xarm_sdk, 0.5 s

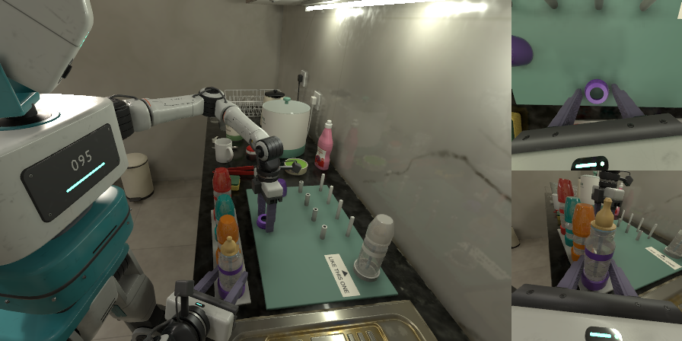R 403 36 57, 21 91 -36, 98 -22 0, 54. L 465 279 23, 0 0 -100, 41 -91 0, 70. Base. Camera 498 -359 589, -9 86 -51, 99 12 3
right.set_servo_cartesian([403.1, 36.2, 57.3, -179.7, -69.1, 77.0])
right.set_gripper_position(357)
left.set_servo_cartesian([465.5, 279.5, 23.4, -179.9, -0.2, 24.3])
left.set_gripper_position(465)
base.move(0.0, 0.0, 0.0)

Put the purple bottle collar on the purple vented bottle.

right.set_servo_cartesian([403.6, 36.3, 56.3, -179.9, -68.8, 77.2])
right.set_gripper_position(292)
left.set_servo_cartesian([465.4, 279.5, 23.9, -179.9, -0.1, 24.3])
left.set_gripper_position(305)
base.move(-0.2, 0.0, 0.0)
